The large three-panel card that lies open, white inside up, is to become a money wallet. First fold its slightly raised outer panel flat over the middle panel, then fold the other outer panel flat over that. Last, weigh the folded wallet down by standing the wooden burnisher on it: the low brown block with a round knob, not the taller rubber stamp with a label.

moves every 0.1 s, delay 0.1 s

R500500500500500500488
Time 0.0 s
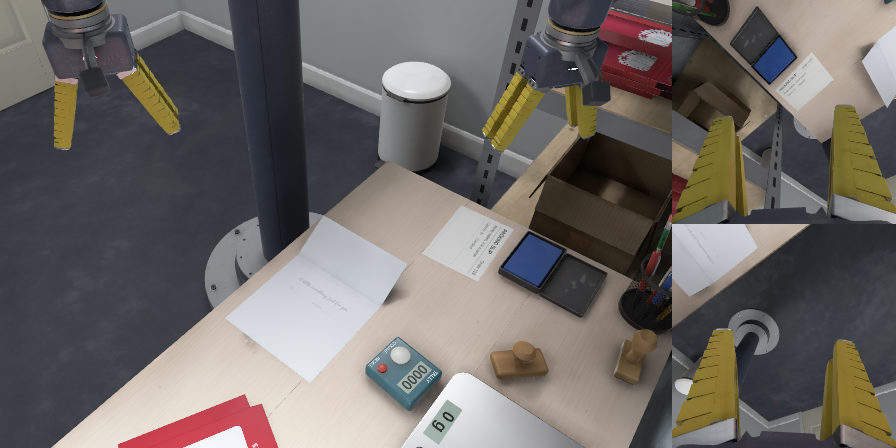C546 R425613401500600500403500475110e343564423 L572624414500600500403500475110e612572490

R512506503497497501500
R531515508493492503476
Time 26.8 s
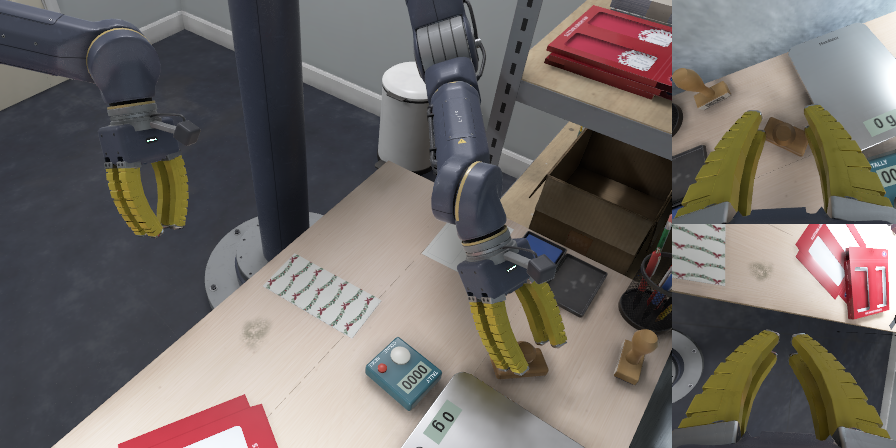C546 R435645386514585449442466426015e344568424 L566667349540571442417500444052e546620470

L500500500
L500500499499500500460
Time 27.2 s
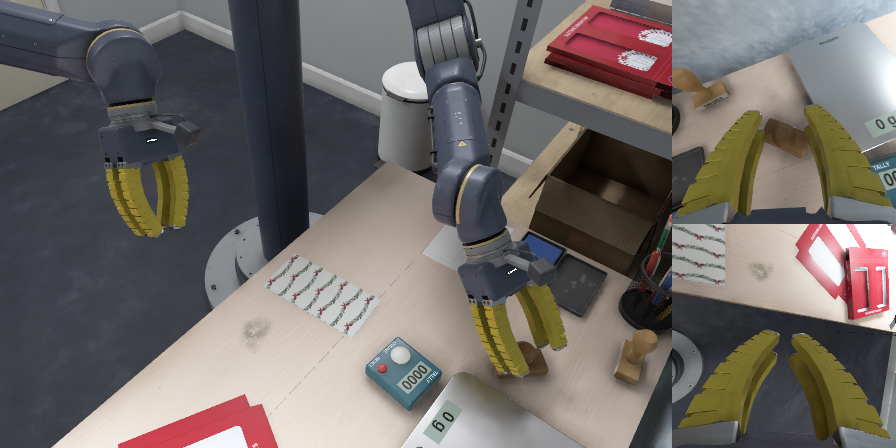C546 R435645386515585449442466426015e344568424 L566667349540571441417500444052e546620470

hold
hold
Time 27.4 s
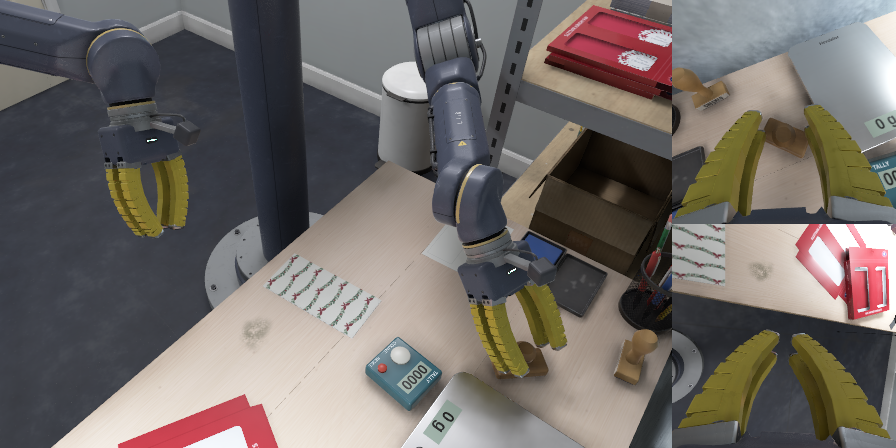C546 R435645386515585449442466426015e344568424 L566667349540571441417500444050e546620470

L500500499500500500460
L500500500500500500466
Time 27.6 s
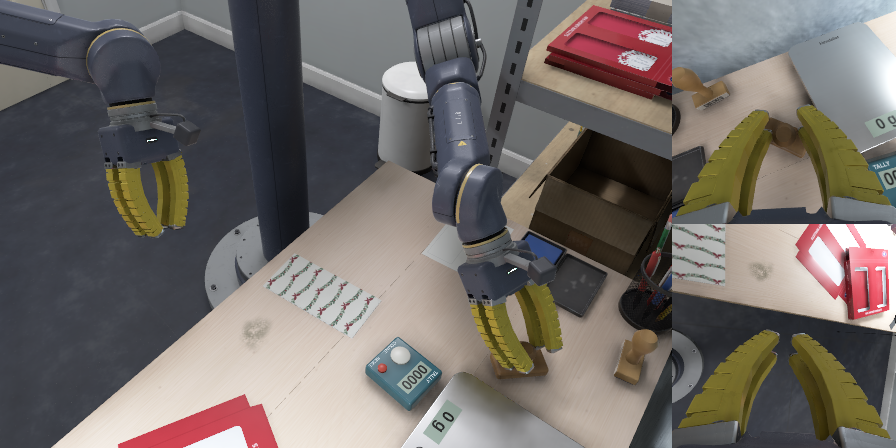C546 R435645386515585449442466426015e344568424 L566667349540571441417500444030e546620470

L500500500
L499498501
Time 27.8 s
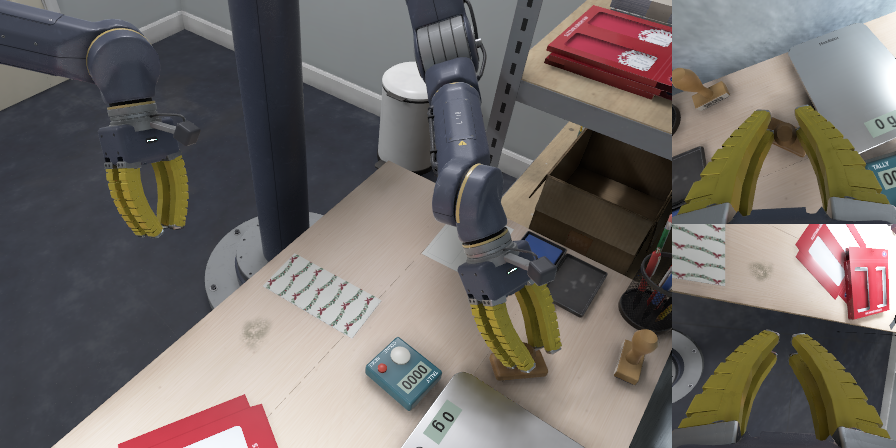C546 R435645386515585449442466426015e344568424 L566667349540571441417500444028e546620470

L494481505
L489464509
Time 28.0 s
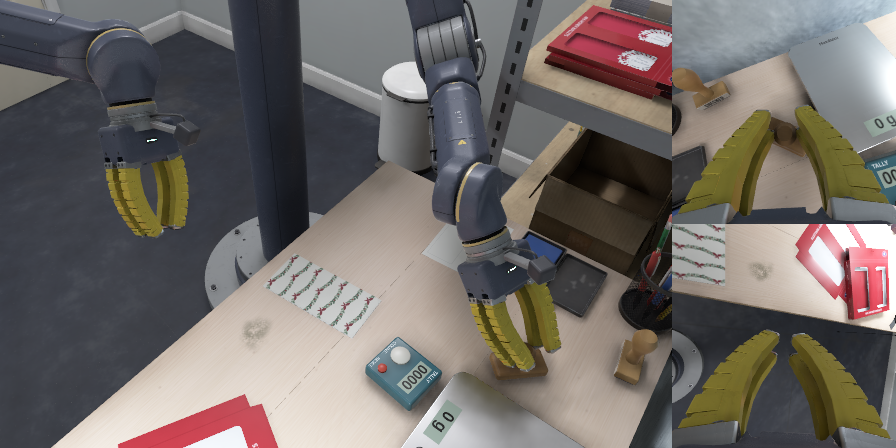C546 R435645386515585449442466426015e344568424 L565666350540571441417500444027e546621470

L487468510e498507507
L490482508
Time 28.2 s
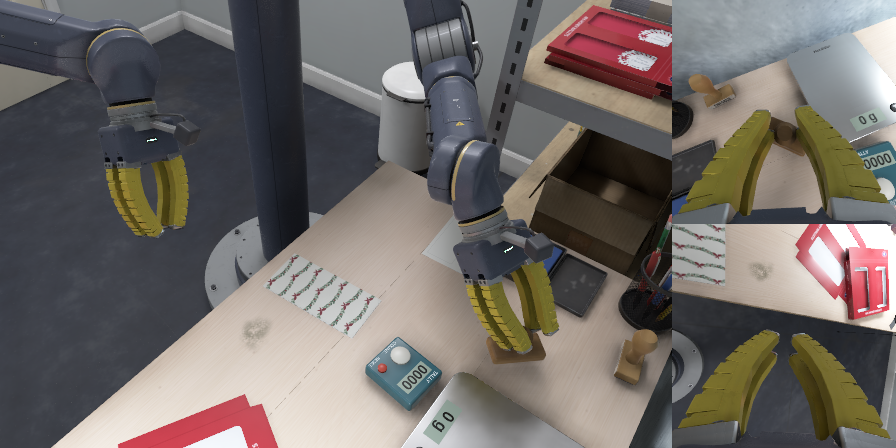C546 R435645386515585449442466426015e344568424 L562657352539570441417499444027e545623472

L495494504
L498498501
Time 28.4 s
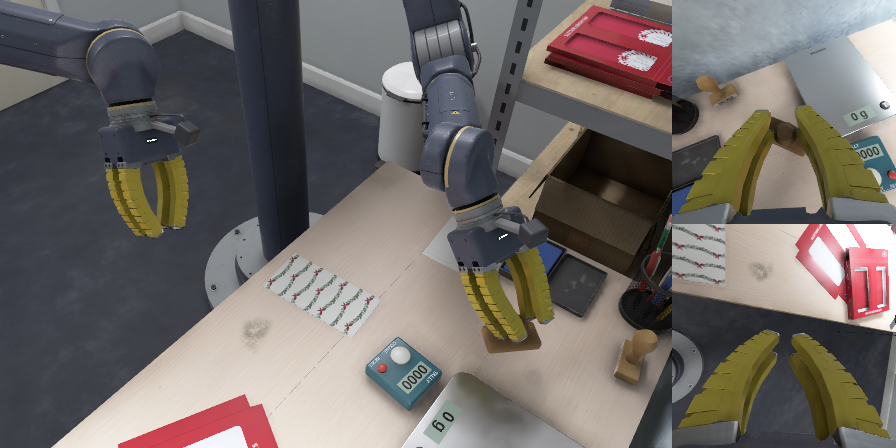C546 R435645386515585449442466426015e344568424 L561655353540571441417500444027e545624473

hold
hold
L480497508500504500500
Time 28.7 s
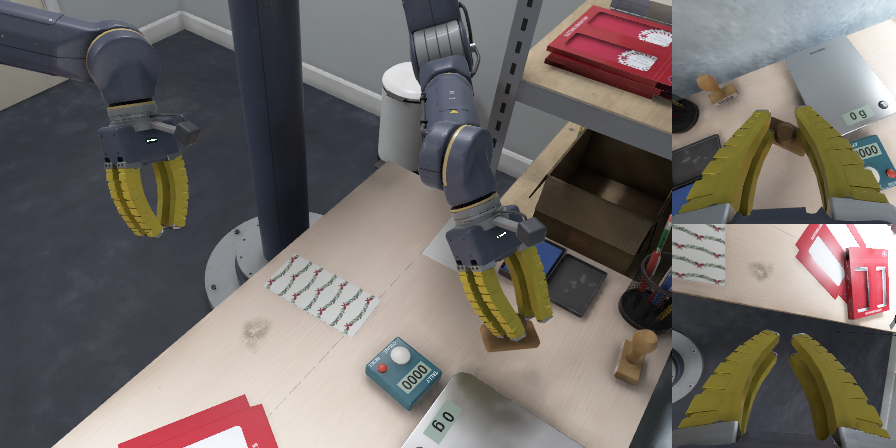C546 R435645386515585449442466426015e344568424 L560655353540571441417500444027e544624474

L460494516500507500500
L451494520500508500500
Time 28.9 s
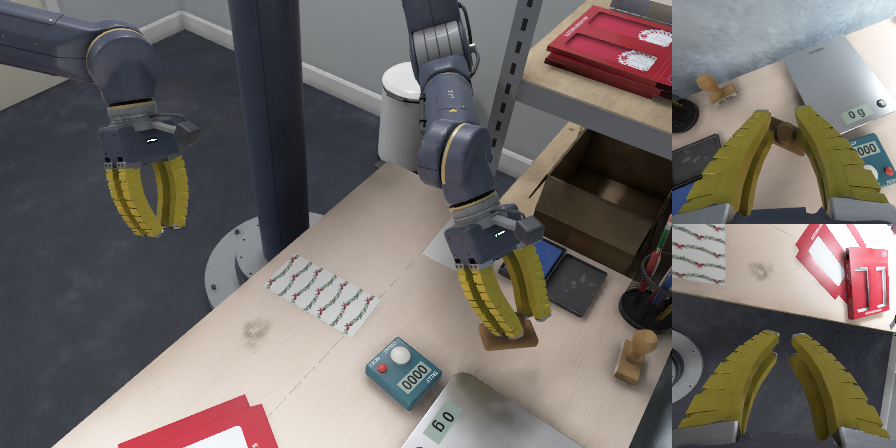C546 R435645386515585449442466426015e344568424 L557654355538571440416500446027e544625475

L453495519500508500500e484515516
L453497519500508500500e485514516
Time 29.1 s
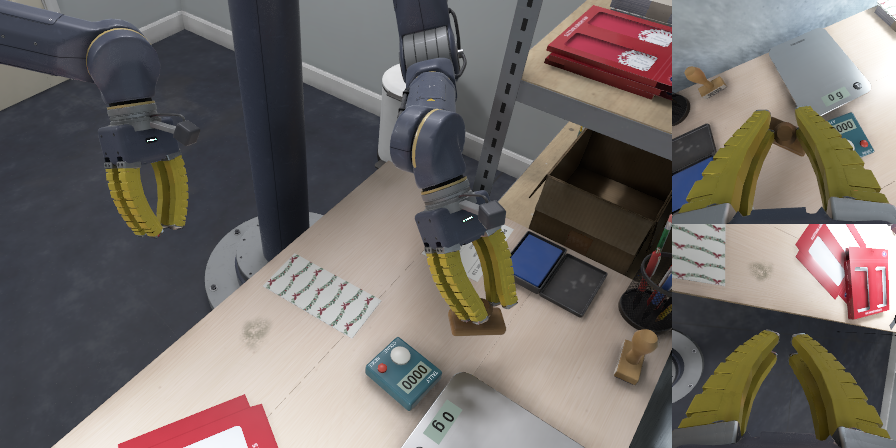C546 R435645386515585449442466426015e344568424 L547653359534571438413500451027e539629479

L452498519500508500500e484513515
L451500519500509500500
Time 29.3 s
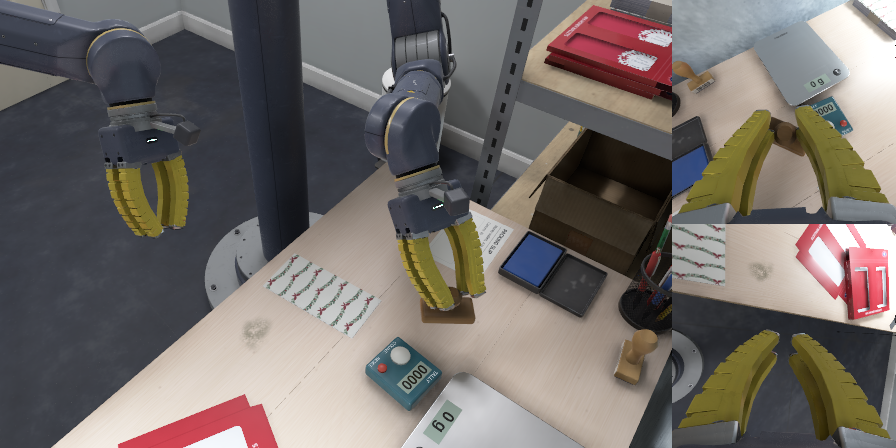C546 R435645386515585449442466426015e344568424 L537652363531570436410500456027e536633483

L452501519500509500500
L453503520501508500500
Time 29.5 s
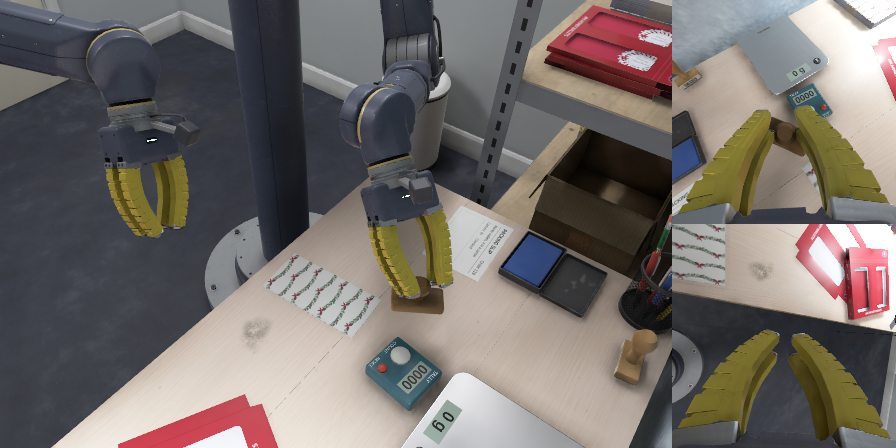C546 R435645386515585449442466426015e344568424 L526652367527570434407500462027e533635486

L453505520501508500500
L453509518500508500500e487508514
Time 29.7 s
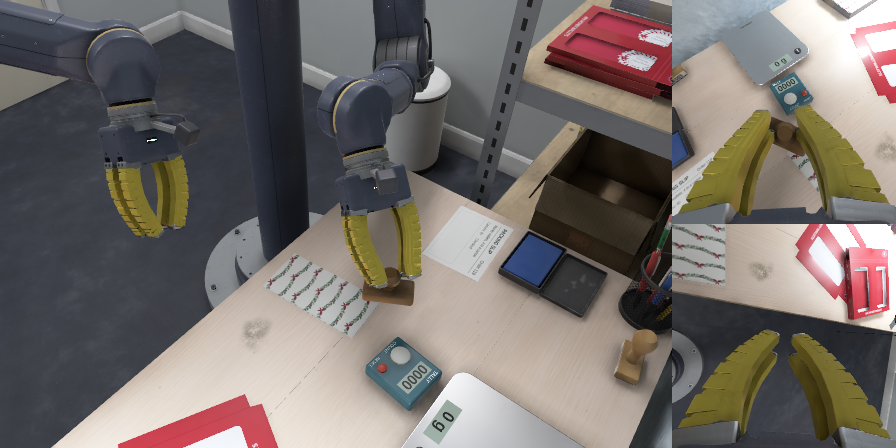C546 R435645386515585449442466426015e344568424 L516652372522571433405500468027e528638489

L456516517500507500500
L462527515500505500500
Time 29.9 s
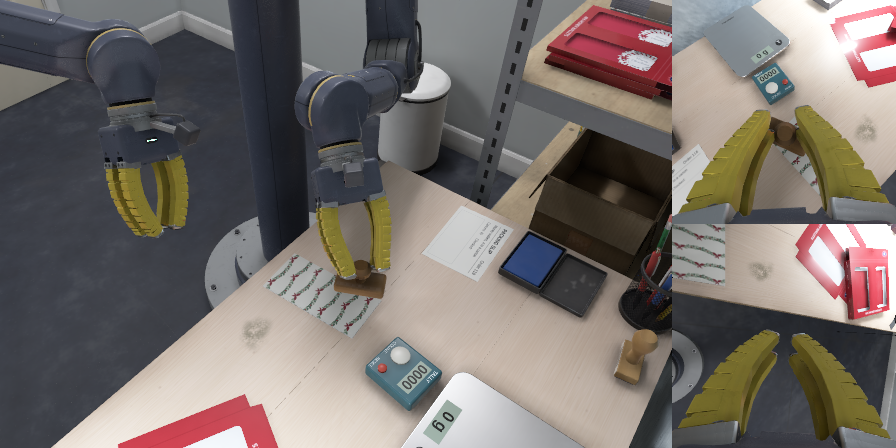C546 R435645386515585449442466426015e344568424 L506654376519571432403500474027e525640492

L470533513
L484526508
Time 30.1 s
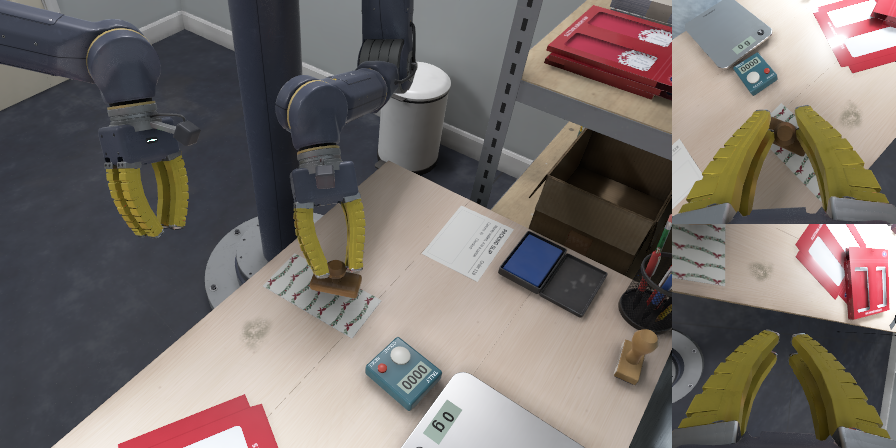C546 R435645386515585449442466426015e344568424 L497659379516571431403500478027e522641495

L495514502
L500506500
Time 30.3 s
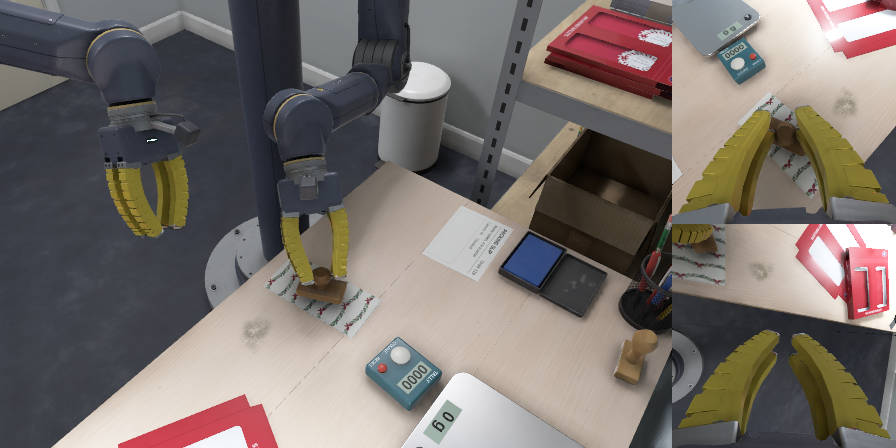C546 R435645386514585449442466426015e344568424 L493666381516570431402501478027e520643498

hold
hold
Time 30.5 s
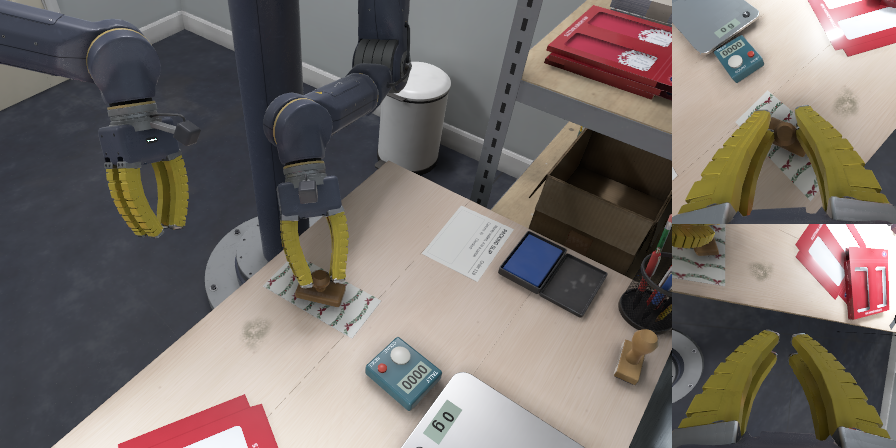C546 R435645386515585449442466426015e344568424 L493667381516570431402500478027e520643498

L500502500500500500524
hold
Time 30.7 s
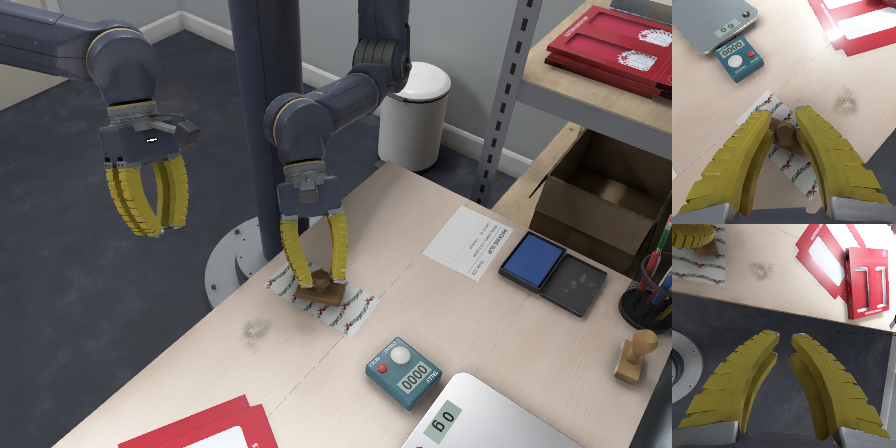C546 R435645386515585449442466426015e344568424 L493667381516570431402500478027e521643498

hold
hold
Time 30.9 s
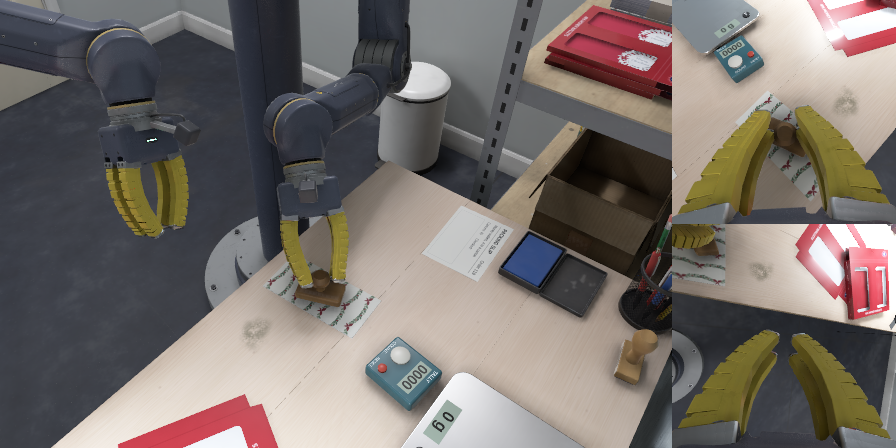C546 R435645386515585449442466426015e344568424 L493667381516570430402500478028e521643498

hold
L501500500
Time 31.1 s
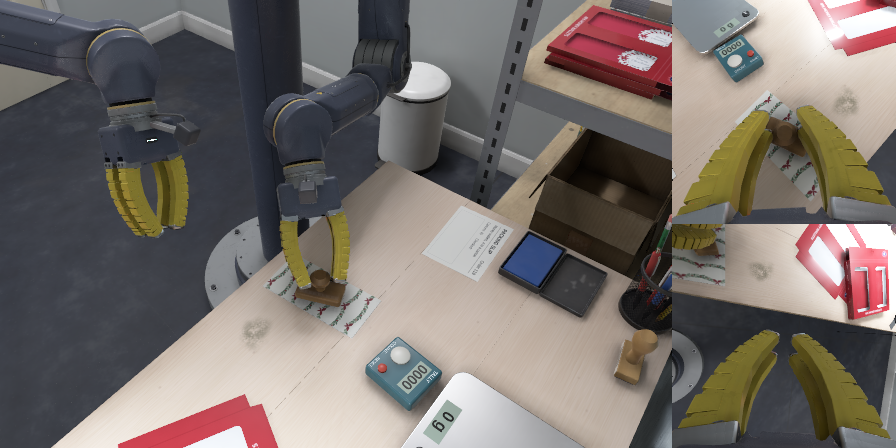C546 R435645386515585449442466426015e344568424 L493667381516570431402500478039e521643498

hold
hold
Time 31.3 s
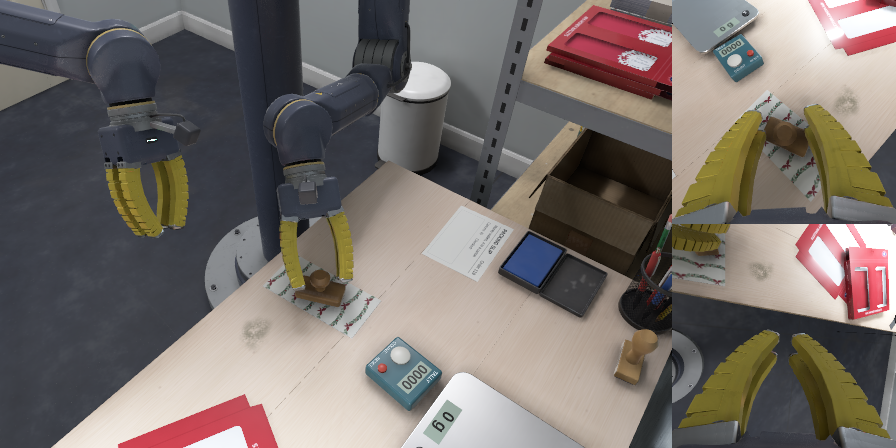C546 R435645386515585449442466426015e344568424 L493667381516570431402500478052e521643498

L499491503
L498476509e495501502
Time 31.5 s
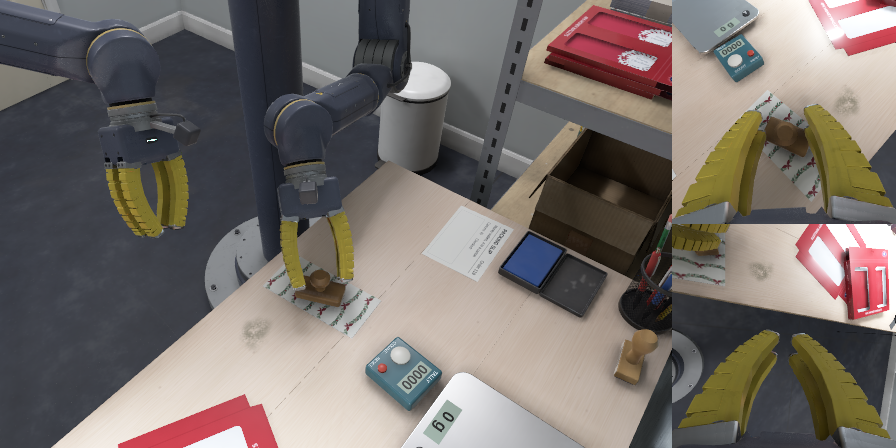C546 R435645386515585449442466426015e344568424 L493667381516570431402500478052e521643498

L497464512e492501502
L498461512e487500501
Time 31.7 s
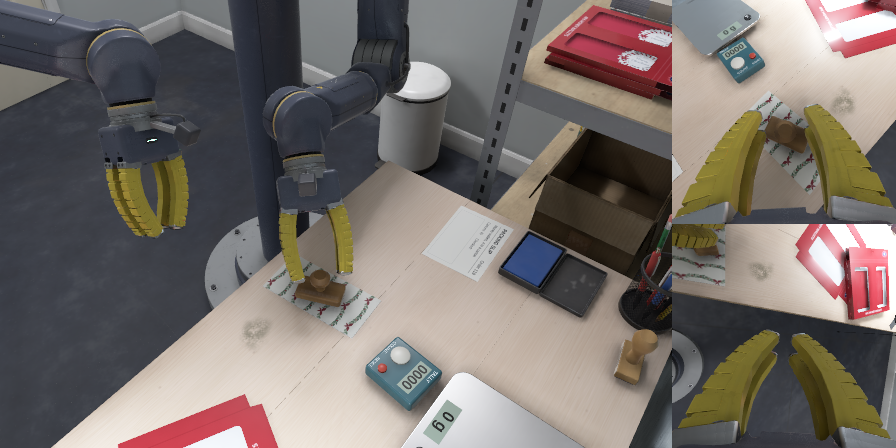C546 R435645386515585449442466426015e344568424 L492662383515570431402500478052e520643499

L497461511e483499500
L497461511e481498497
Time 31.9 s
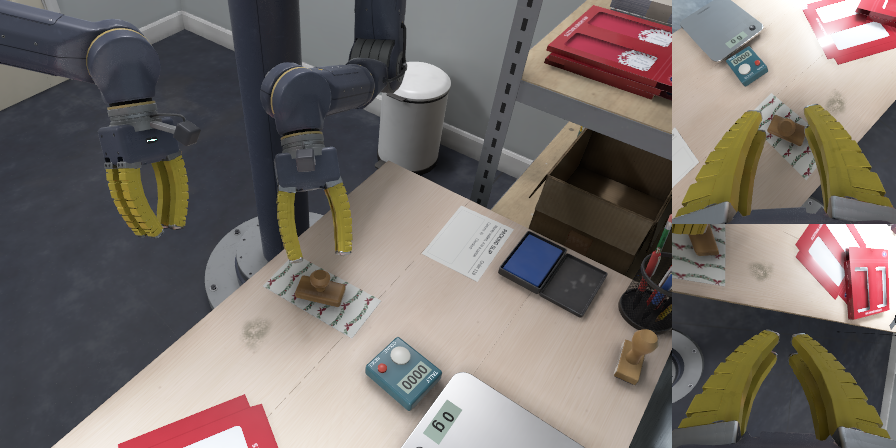C546 R435645386515585449442466426015e344568424 L492654386515570431402500478052e517643500

L498465509e487497495
L499475506e498496491
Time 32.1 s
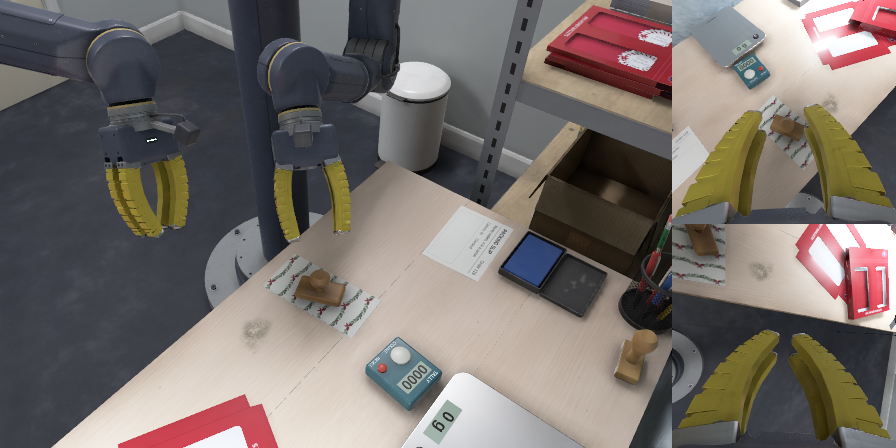C546 R435645386515585449442466426015e344568424 L491646388515570431402500478052e514643499

L500486503e505497492
L500494501e503498495
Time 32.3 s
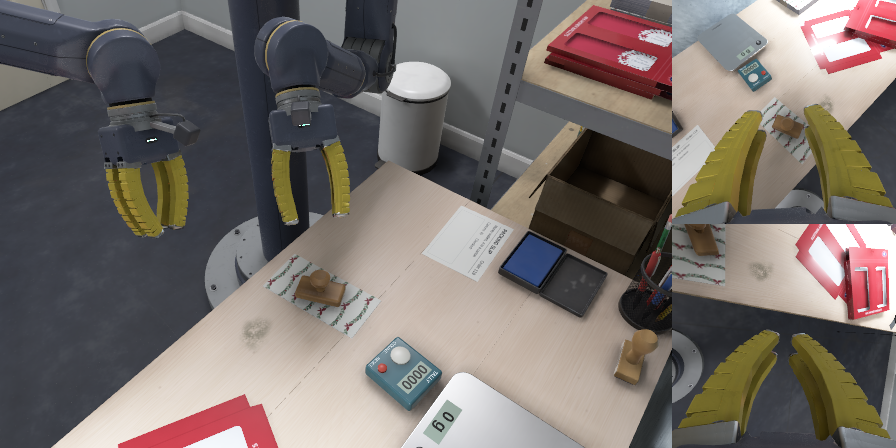C546 R435645386515585449442466426015e344568424 L491640390515570431402500478052e513642498

Le500499498
hold
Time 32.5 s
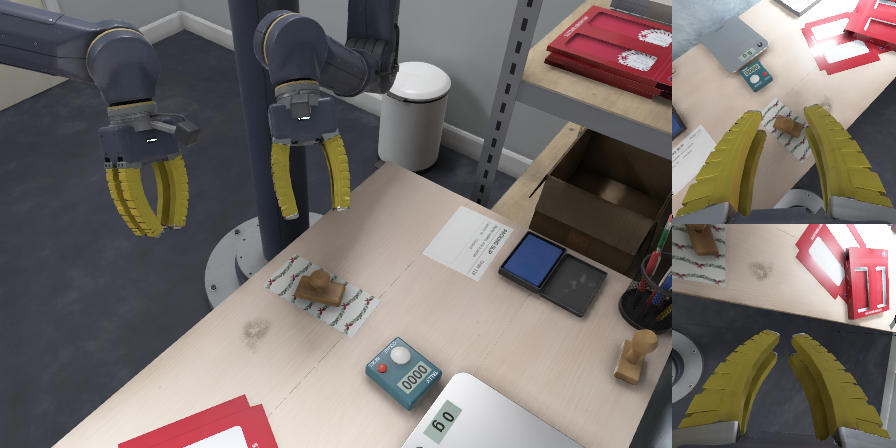C546 R435645386515585449442466426015e344568424 L491638390516570431402500478052e514642497

hold
hold
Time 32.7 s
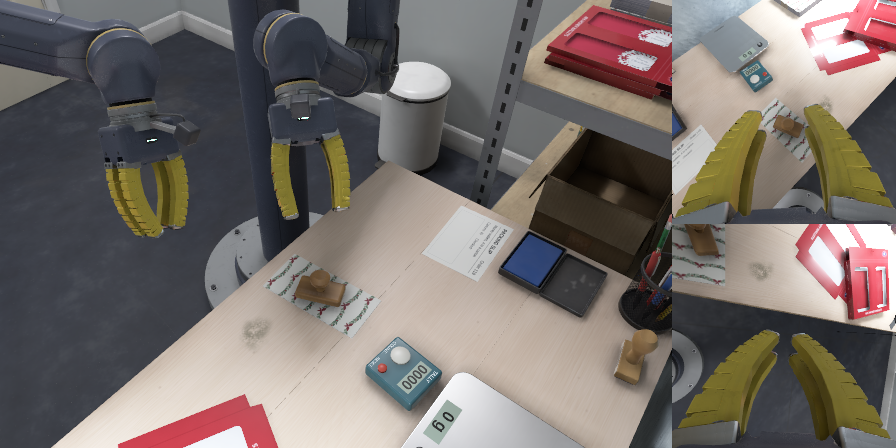C546 R435645386515585449442466426015e344568424 L491638390516570431402500478052e514642497

hold
hold
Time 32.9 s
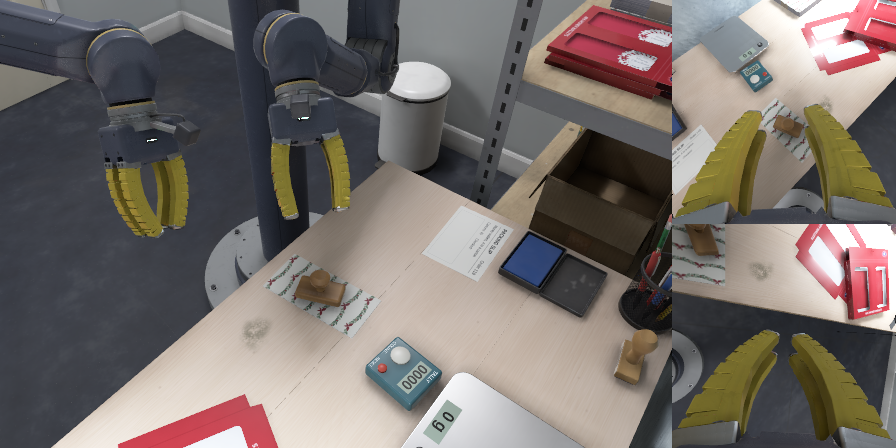C546 R435645386515585449442466426015e344568424 L491638390516570431402500478052e514642497

hold
hold
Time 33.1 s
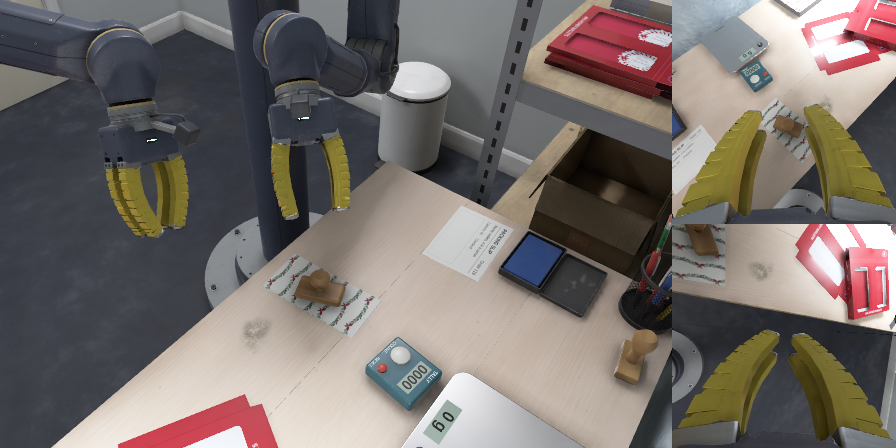C546 R435645386515585449442466426015e344568424 L491638390516570431402500478052e514642497

hold
hold
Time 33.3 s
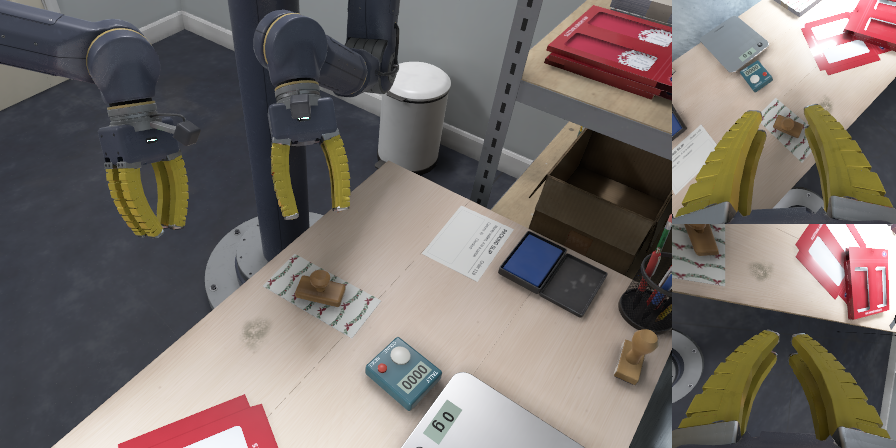C546 R435645386515585449442466426015e344568424 L491638390516570431402500478052e514642497

done
